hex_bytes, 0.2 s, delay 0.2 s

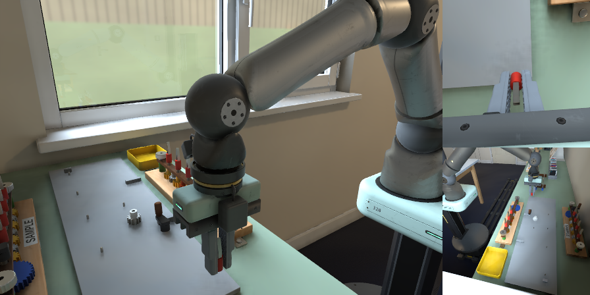R -4 296 355, 0 100 0, 83 0 55, 13. Camera 1143, 0 33 94, 100 0 0

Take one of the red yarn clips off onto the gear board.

8017FE844800800800FFF
